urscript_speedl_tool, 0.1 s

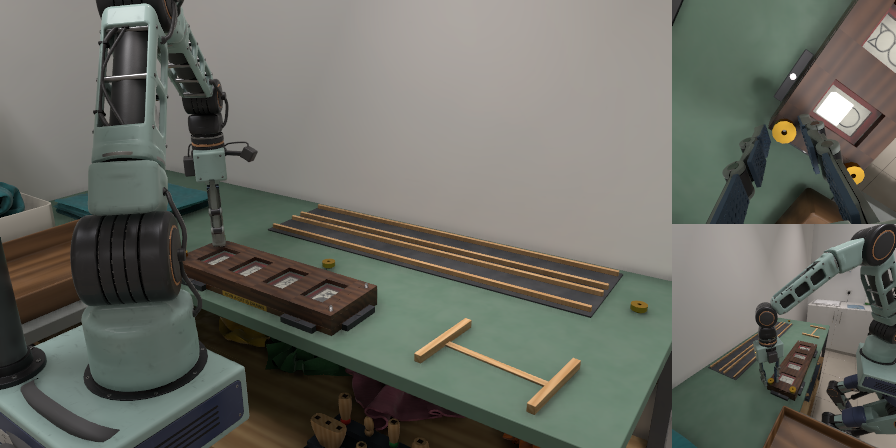R -260 451 1189, 0 100 1, 21 1 -98, 38. Base. Camera 512, -1 35 94, 100 3 0

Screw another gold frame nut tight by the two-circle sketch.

speedl(in_tool([0.004, -0.001, 0.000, 0.01, 0.00, -1.97]), a=5)
rq_move(186)
set_base([0.000, 0.000, 0.00])
